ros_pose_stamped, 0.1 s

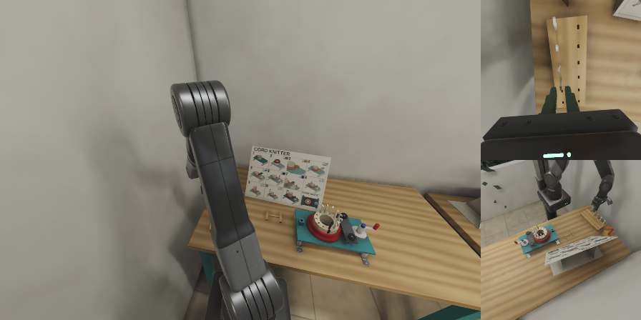R 449 183 932, 0 0 -100, 5 -100 0, 16. Base. Camera -82 10 1561, 82 8 -57, 10 -100 0
pose: {position: {x: 0.4491, y: 0.1830, z: 0.9324}, orientation: {x: -1.000, y: -0.025, z: 0.001, w: 0.000}}
gripper: {position: 0.0162}
base: {forward: 0.0000, left: 0.0000, turn_left: 0.000}

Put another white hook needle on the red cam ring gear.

pose: {position: {x: 0.4490, y: 0.1837, z: 0.9145}, orientation: {x: -1.000, y: -0.025, z: 0.001, w: 0.000}}
base: {forward: 0.0000, left: 0.0001, turn_left: 0.000}
